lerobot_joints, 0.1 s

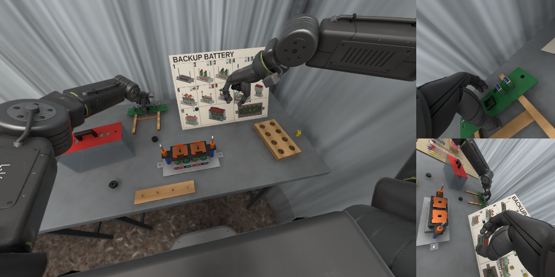R joints 129 61 -117 121 102 -51 13, 464 -163 226, 0 1 -100, 71 71 1, 21, tips 13 23 104, 20 56 105, 5 57 105, -8 34 55, -18 33 50. L joints 90 17 -119 45 88 -38 38, 737 180 28, 1 0 -100, -100 0 -1, 64, tips 12 -1 104, 20 -78 106, 5 -78 105, -9 -34 56, -18 -33 50. Torso joints 626. Base. Camera 127 -15 508, 59 -12 -80, -19 -98 0
{"right_j1.pos": 129.0, "right_j2.pos": 60.8, "right_j3.pos": -116.7, "right_j4.pos": 120.8, "right_j5.pos": 101.8, "right_j6.pos": -51.2, "right_j7.pos": 13.1, "right_grip.pos": 26, "right_thumb_x.pos": 12.5, "right_thumb_y.pos": 22.7, "right_thumb_z.pos": 103.8, "right_index_x.pos": 20.2, "right_index_y.pos": 56.3, "right_index_z.pos": 104.9, "right_middle_x.pos": 4.8, "right_middle_y.pos": 56.6, "right_middle_z.pos": 105.0, "right_ring_x.pos": -8.0, "right_ring_y.pos": 34.2, "right_ring_z.pos": 55.4, "right_little_x.pos": -17.6, "right_little_y.pos": 32.6, "right_little_z.pos": 49.8, "left_j1.pos": 90.4, "left_j2.pos": 17.5, "left_j3.pos": -119.0, "left_j4.pos": 45.0, "left_j5.pos": 87.7, "left_j6.pos": -37.8, "left_j7.pos": 38.4, "left_grip.pos": 79, "left_thumb_x.pos": 12.4, "left_thumb_y.pos": -1.1, "left_thumb_z.pos": 104.3, "left_index_x.pos": 20.1, "left_index_y.pos": -77.6, "left_index_z.pos": 105.6, "left_middle_x.pos": 5.1, "left_middle_y.pos": -77.7, "left_middle_z.pos": 105.3, "left_ring_x.pos": -8.5, "left_ring_y.pos": -33.8, "left_ring_z.pos": 55.9, "left_little_x.pos": -18.2, "left_little_y.pos": -32.6, "left_little_z.pos": 50.4, "t1.pos": 625.9, "forward.pos": 0.0, "left.pos": 0.0, "turn_left.pos": 0.0}

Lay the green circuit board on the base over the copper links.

{"right_j1.pos": 129.0, "right_j2.pos": 60.8, "right_j3.pos": -116.7, "right_j4.pos": 120.9, "right_j5.pos": 101.8, "right_j6.pos": -51.2, "right_j7.pos": 13.1, "right_grip.pos": 26, "right_thumb_x.pos": 12.7, "right_thumb_y.pos": 22.5, "right_thumb_z.pos": 103.8, "right_index_x.pos": 20.2, "right_index_y.pos": 55.6, "right_index_z.pos": 104.9, "right_middle_x.pos": 4.8, "right_middle_y.pos": 56.1, "right_middle_z.pos": 105.0, "right_ring_x.pos": -8.0, "right_ring_y.pos": 34.3, "right_ring_z.pos": 54.7, "right_little_x.pos": -18.3, "right_little_y.pos": 33.5, "right_little_z.pos": 49.5, "left_j1.pos": 89.3, "left_j2.pos": 17.2, "left_j3.pos": -118.8, "left_j4.pos": 44.0, "left_j5.pos": 87.4, "left_j6.pos": -37.0, "left_j7.pos": 38.2, "left_grip.pos": 79, "left_thumb_x.pos": 12.6, "left_thumb_y.pos": -1.4, "left_thumb_z.pos": 104.2, "left_index_x.pos": 20.1, "left_index_y.pos": -77.2, "left_index_z.pos": 105.6, "left_middle_x.pos": 5.1, "left_middle_y.pos": -78.1, "left_middle_z.pos": 105.4, "left_ring_x.pos": -8.6, "left_ring_y.pos": -33.8, "left_ring_z.pos": 56.0, "left_little_x.pos": -18.0, "left_little_y.pos": -32.6, "left_little_z.pos": 50.5, "t1.pos": 625.9, "forward.pos": 0.0, "left.pos": 0.0, "turn_left.pos": 0.0}
